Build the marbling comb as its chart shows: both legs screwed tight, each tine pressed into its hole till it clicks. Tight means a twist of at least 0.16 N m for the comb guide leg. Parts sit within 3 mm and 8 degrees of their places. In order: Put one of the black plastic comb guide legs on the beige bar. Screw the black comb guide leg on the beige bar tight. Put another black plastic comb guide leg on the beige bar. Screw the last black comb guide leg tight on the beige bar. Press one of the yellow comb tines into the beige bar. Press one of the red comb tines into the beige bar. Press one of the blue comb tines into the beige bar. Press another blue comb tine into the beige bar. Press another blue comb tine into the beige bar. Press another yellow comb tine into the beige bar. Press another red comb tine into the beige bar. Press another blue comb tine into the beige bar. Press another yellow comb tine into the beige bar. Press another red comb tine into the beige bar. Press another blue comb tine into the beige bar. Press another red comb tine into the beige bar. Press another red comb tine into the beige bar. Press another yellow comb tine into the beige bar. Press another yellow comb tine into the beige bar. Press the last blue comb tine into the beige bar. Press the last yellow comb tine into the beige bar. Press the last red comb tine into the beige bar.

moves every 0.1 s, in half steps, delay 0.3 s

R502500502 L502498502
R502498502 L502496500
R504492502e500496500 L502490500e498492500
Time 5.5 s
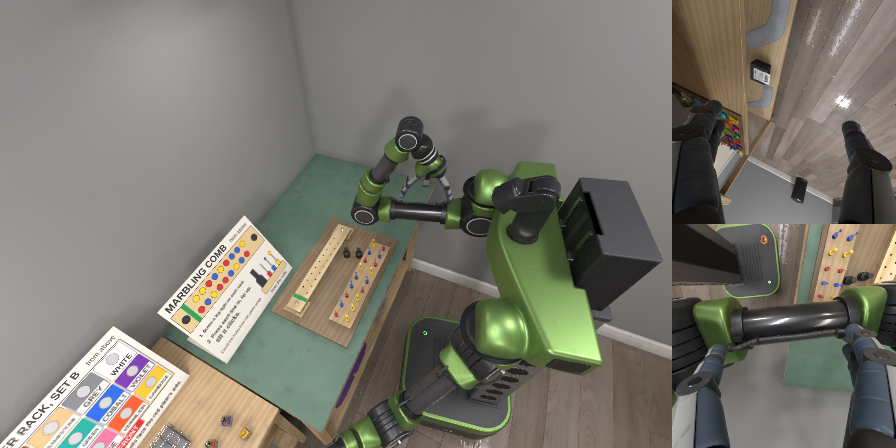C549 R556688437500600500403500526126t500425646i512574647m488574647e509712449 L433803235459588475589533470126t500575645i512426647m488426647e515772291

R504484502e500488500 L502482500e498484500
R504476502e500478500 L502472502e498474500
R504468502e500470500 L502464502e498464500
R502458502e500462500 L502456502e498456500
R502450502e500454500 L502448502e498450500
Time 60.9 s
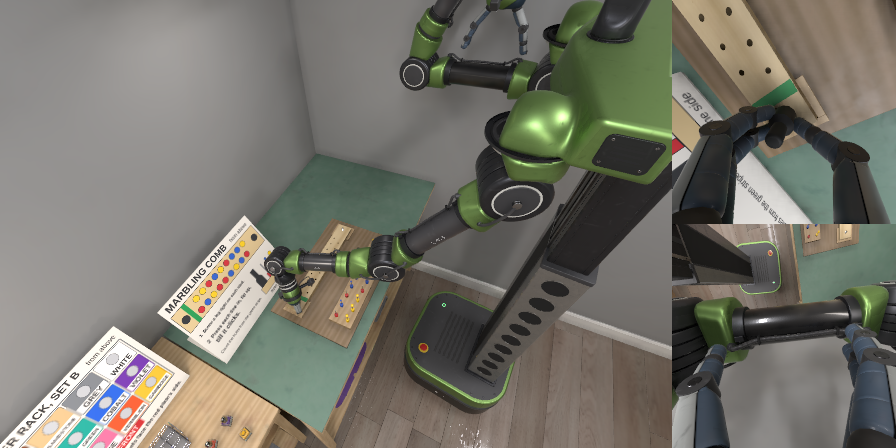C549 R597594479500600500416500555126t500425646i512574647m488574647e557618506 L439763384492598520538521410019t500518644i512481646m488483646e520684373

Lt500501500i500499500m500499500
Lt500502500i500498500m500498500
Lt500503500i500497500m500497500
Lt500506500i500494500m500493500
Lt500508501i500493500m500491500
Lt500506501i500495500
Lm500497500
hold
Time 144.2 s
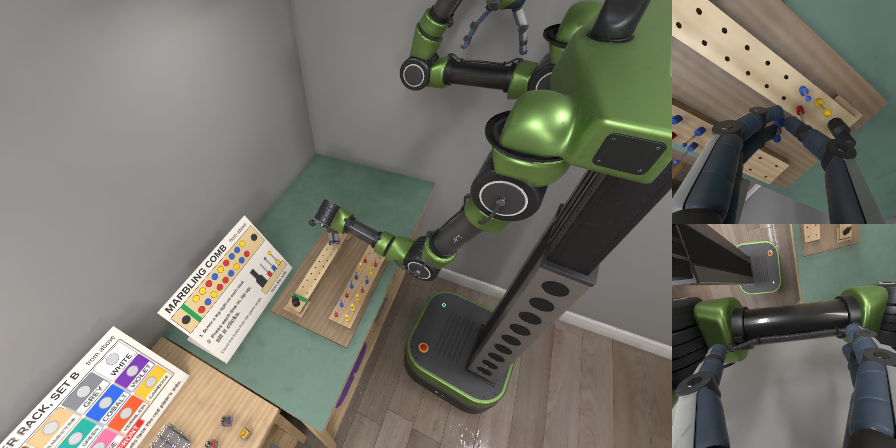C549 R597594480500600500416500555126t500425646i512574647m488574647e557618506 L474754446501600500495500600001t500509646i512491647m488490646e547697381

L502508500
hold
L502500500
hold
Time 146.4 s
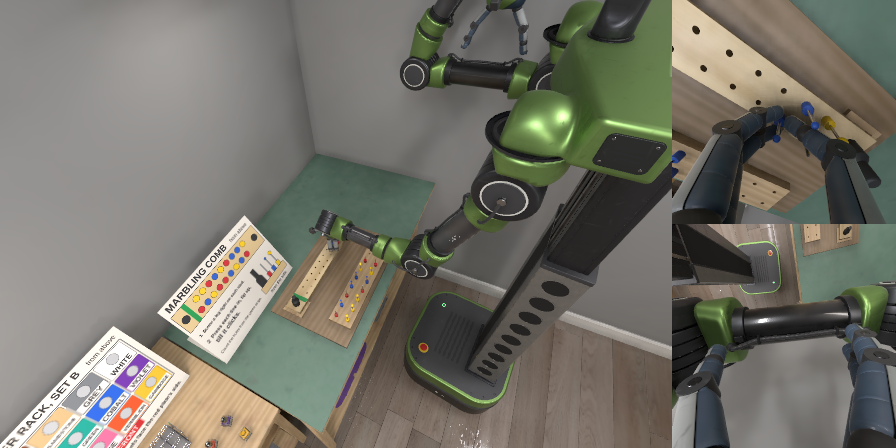C549 R598594480500600500416500555126t500425646i512574647m488574647e557618506 L473764446500600500495500600001t500509646i512491647m488491646e546696382

hold
hold
hold
hold
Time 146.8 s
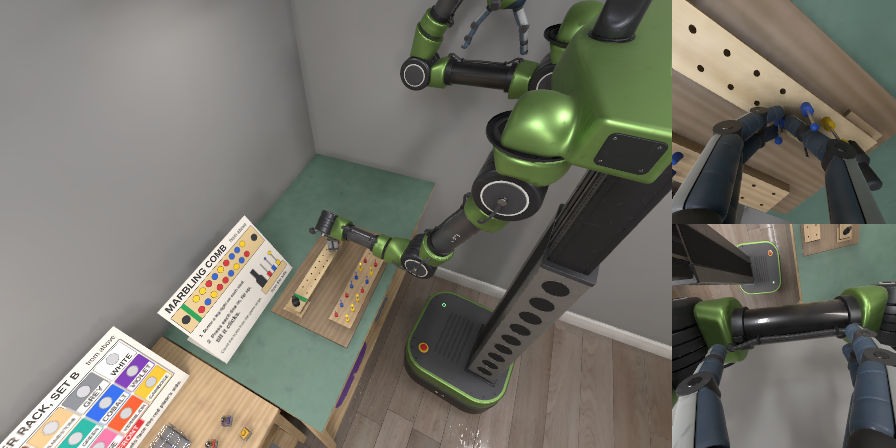C549 R598594480500600500416500555126t500425646i512574647m488574647e557618506 L474764446500600500495500600000t500509646i512492647m488491646e546696382

hold
L502496498t500495498i500503498
L502492498t500498499i500501499m500501500
L502474498t500503499i500497499m500498500
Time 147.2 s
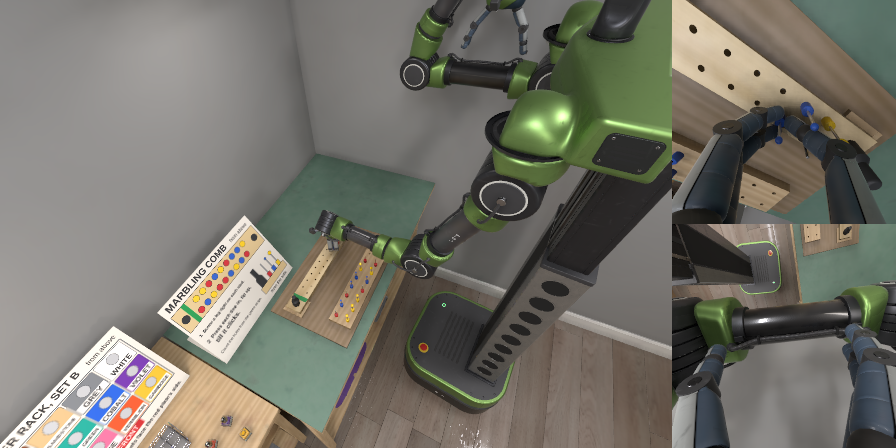C549 R598594480500600500416500555126t500425646i512574647m488574647e557618506 L474764446500600500495500600001t500509646i512492647m488491646e546696382

L502452498t500506499i500495500m500496500
L502424496i500495500m500495500
L507412489500498500500t500504500m500497500
L523422462500490500500
L543442432500484500500
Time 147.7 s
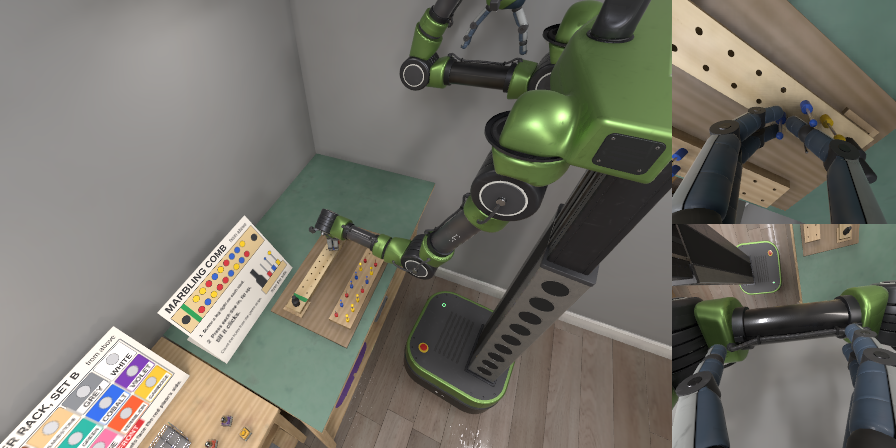C549 R598594480500600500416500555126t500425646i512574647m488574647e557618506 L474760446500600500495500600007t500513645i512488646m488488646e547697381

L559468407500476500500
L568484392500472500500
L571494388500470500500
L571498388500470500500
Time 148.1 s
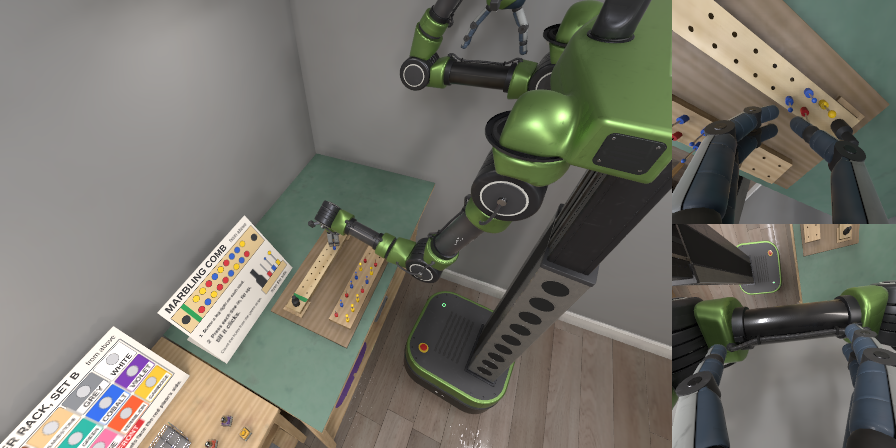C549 R597594480500600500416500555126t500425646i512574647m488574647e557618506 L477748440500600500490500600012t500515645i512486647m488486646e554700375

L566504396500474500500
L557512409498476500500
L545522430498482500500
L530530453
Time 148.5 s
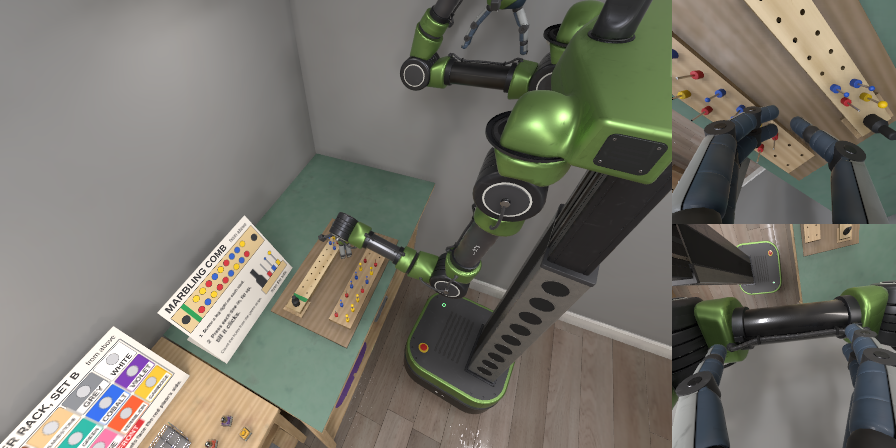C549 R598594479500600500416500555126t500425646i512574647m488574647e557618506 L488747422500600501474499597012t500516645i512486647m488486646e571703365

L518524472500494498500
L509516487
L504506496500498500500
hold
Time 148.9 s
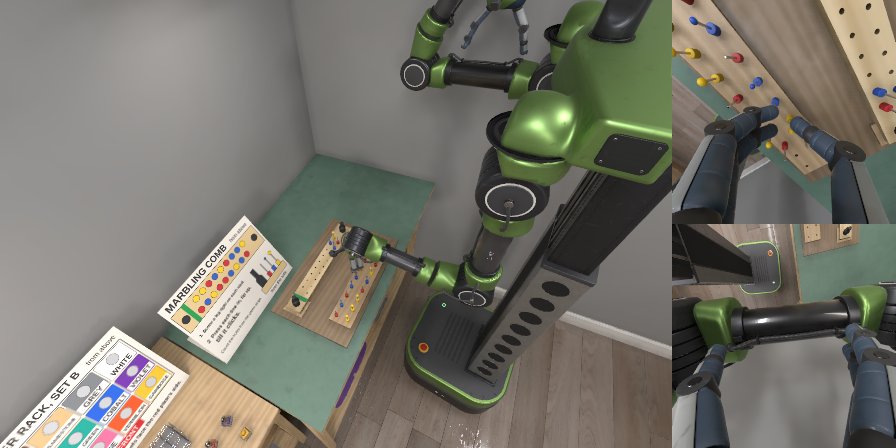C549 R598594480500600500416500555126t500425646i512574647m488574647e557618506 L494750412500600500465500594012t500516645i512486647m488486646e580703361

hold
hold
L502516498t500501500i500499500m500498500
L502534498
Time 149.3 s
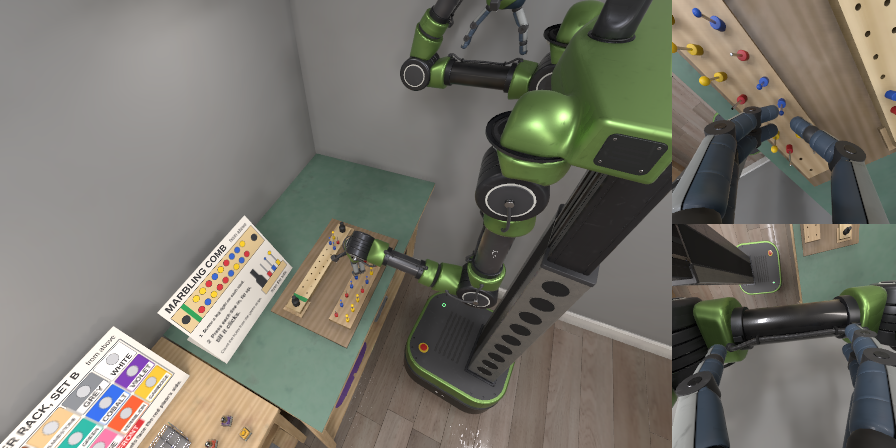C549 R597594480500600500416500555126t500425646i512574647m488574647e557618506 L495752411500600500464500593012t500516645i512486647m488486646e581703360

L502554498
L500564498i500499500
L500558498
L502546498
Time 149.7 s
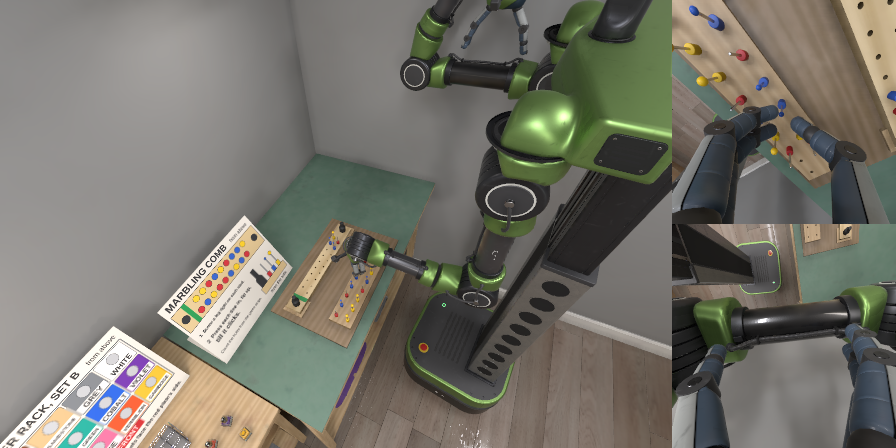C549 R598594480500600500416500555126t500425646i512574647m488574647e557618506 L495755411500600500464500593014t500516645i512485647m488485646e581703360

L502528498
hold
hold
L502500500
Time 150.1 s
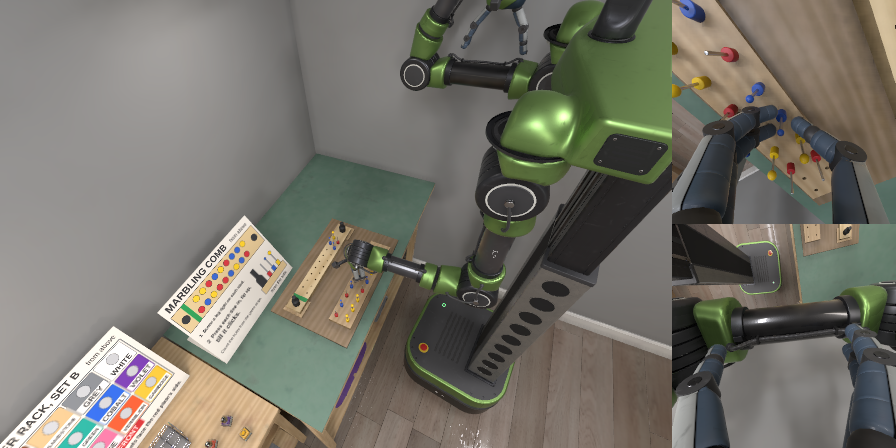C549 R598594480500600500416500555126t500425646i512574647m488574647e557618506 L495764410500600500464500593015t500516645i512484647m488484646e581703360

hold
hold
hold
Lt500497500i500504500m500504500
Lt500496500i500505500
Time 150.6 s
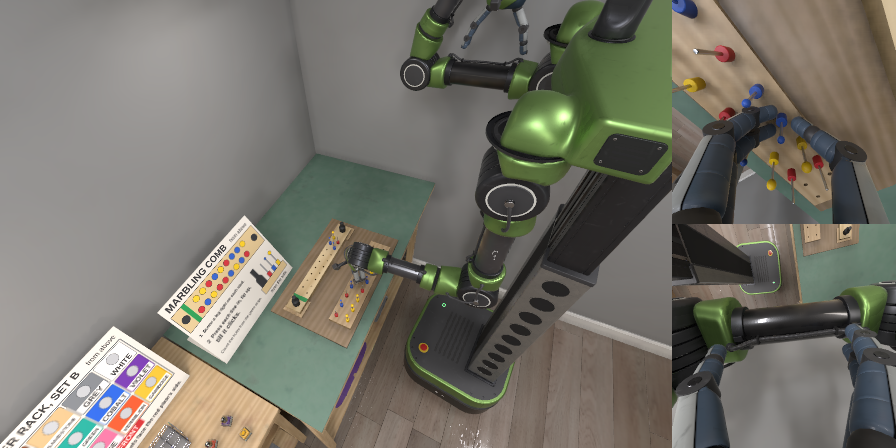C549 R598594480500600500416500555126t500425646i512574647m488574647e557618506 L495765411500600500464500593015t500516645i512485647m488485646e581703360

Lt500496500i500505500m500504500
Lt500496500i500505500m500505500
Lt500496500i500505500
Lt500496500i500506500m500505500
L502496500t500499499i500502499m500501499
L502482500t500496498i500503498m500503498
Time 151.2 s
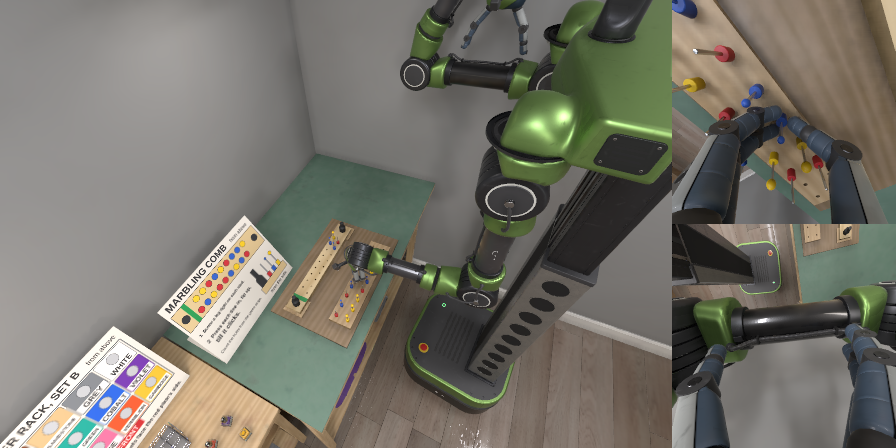C549 R598594480500600500416500555126t500425646i512574647m488574647e557618506 L495765411500600500464500593005t500512645i512490647m488490647e581703360

L502464500
L502438498i500504498m500503499
L498420502
L483412519500502500500
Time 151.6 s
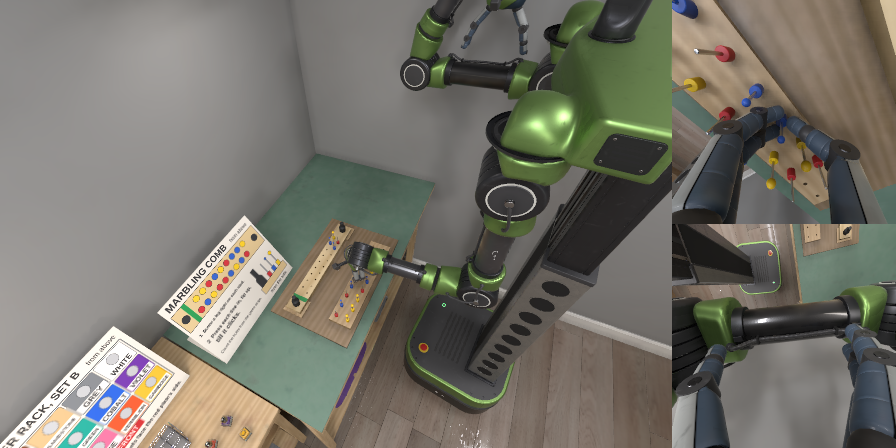C549 R598594480500600500416500555126t500425646i512574647m488574647e557618506 L495764411500600500464500593002t500511645i512492647m488491646e581703360

L465416541500506500500
L445438567500508500500
L430464584500510498500
L421484593500512498500
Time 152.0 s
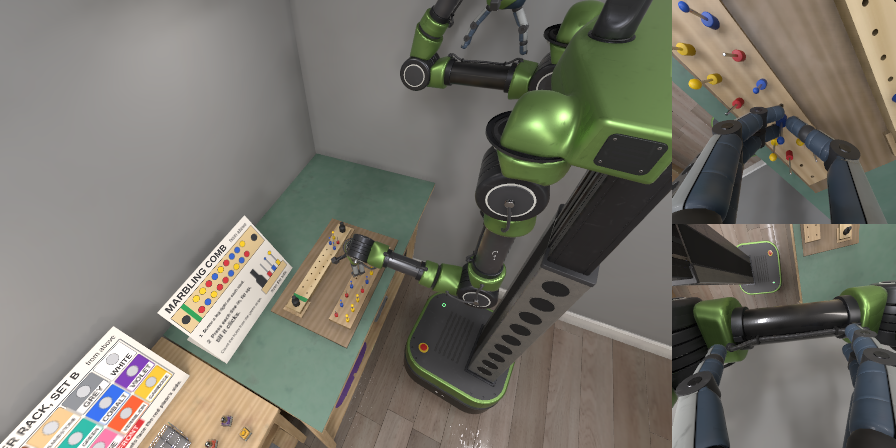C549 R598594480500600500416500555126t500425646i512574647m488574647e557618506 L494752412500600500464499593002t500511645i512492646m488491646e578703361

L417494597500512500500
L418496599500512500500
L420500599500512502500
L425516590500510502500
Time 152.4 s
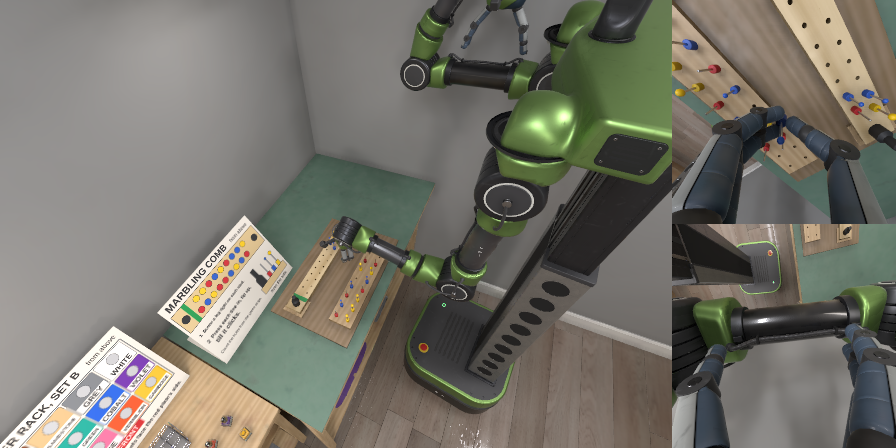C549 R597594480500600500416500555126t500425646i512574647m488574647e557618506 L483746425500600500470500595002t500511645i512492646m488491646e562702370

L436536579500510502500
L456556554
L476566528
L493560509
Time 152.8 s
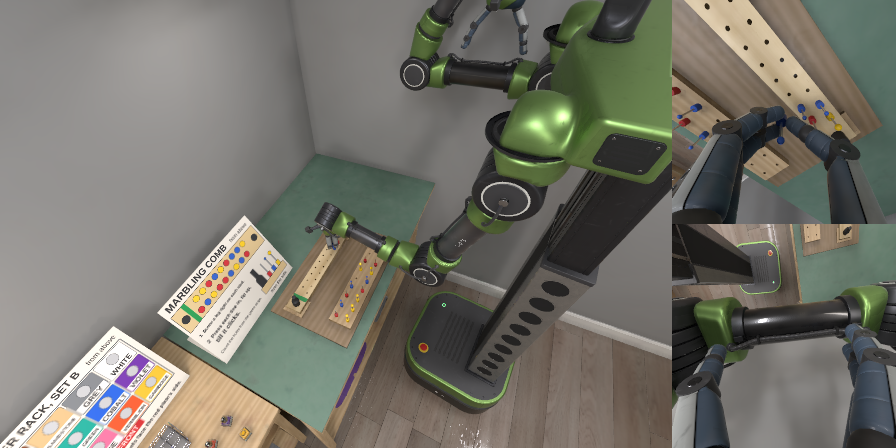C549 R598594480500600500416500555126t500425646i512574647m488574647e557618506 L470748440500600499476501597002t500511645i512492646m488491646e547697380

L500546500
L502528498
hold
hold
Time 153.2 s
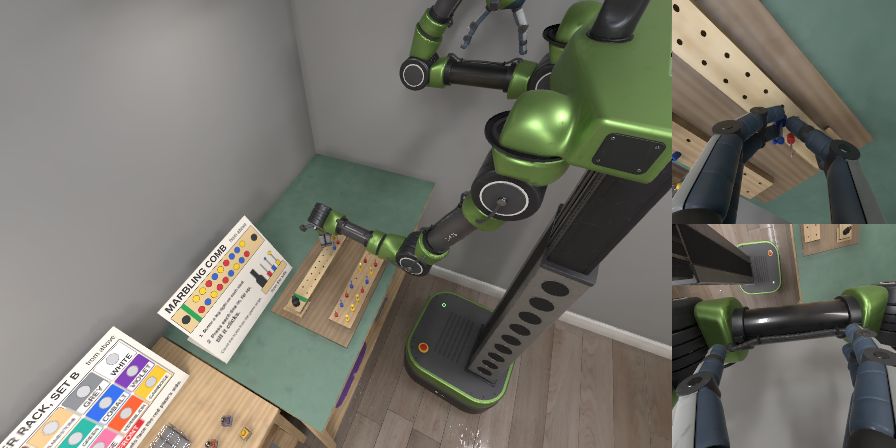C549 R598594480500600500416500555126t500425646i512574647m488574647e557618506 L465757446500600499478501598002t500511645i512492646m488491646e543695383

L502500498
hold
hold
hold
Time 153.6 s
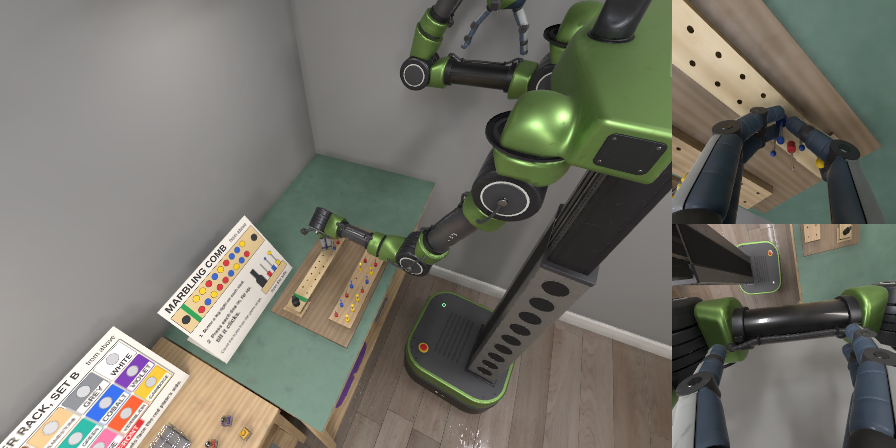C549 R598594480500600500416500555126t500425646i512574647m488574647e557618506 L465760446500600500478500598002t500511645i512492646m488491646e543695383

hold
L502502500
L502504500
L502504500
L502504500
L502504498
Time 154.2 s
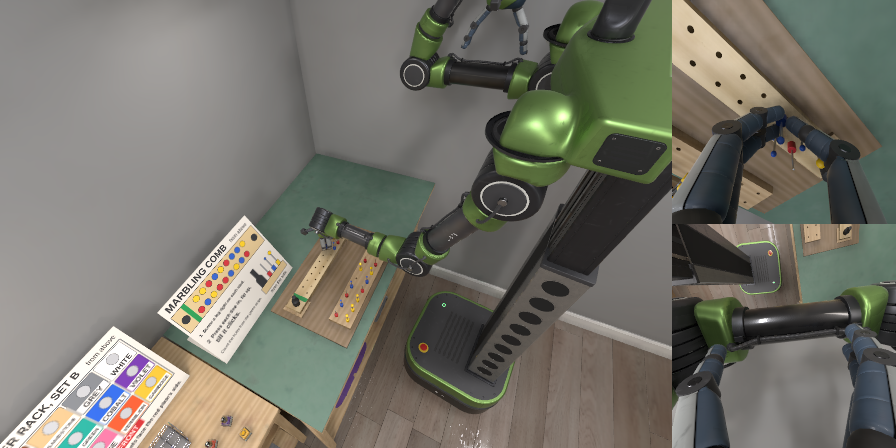C549 R598594480500600500416500555126t500425646i512574647m488574647e557618506 L466760446500600500478500598002t500511645i512492646m488491646e543695383

L502504498
L502506498
L502510498
L502512500
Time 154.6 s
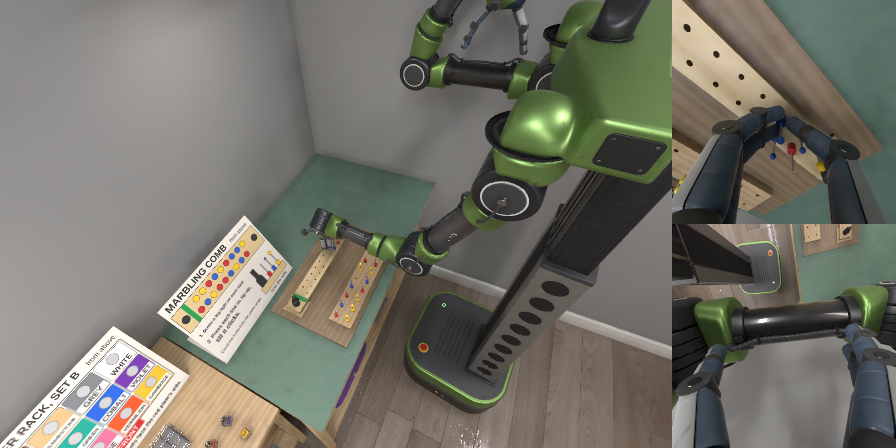C549 R598594480500600500416500555126t500425646i512574647m488574647e557618506 L466761446500600500478500598002t500511645i512492646m488491646e543695383

L502514500
L502512500
L502510500
L502508498
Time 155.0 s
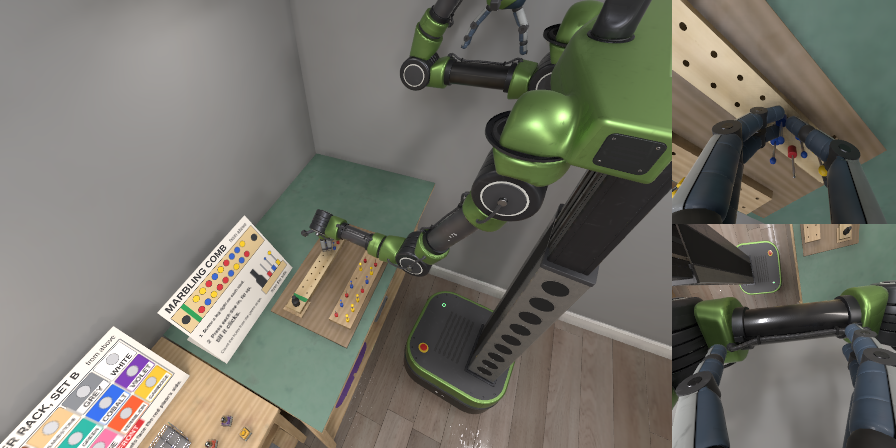C549 R598594480500600500416500555126t500425646i512574647m488574647e557618506 L466763446500600500478500598002t500511645i512492646m488491646e542695383

hold
L502498500
L502498498
hold
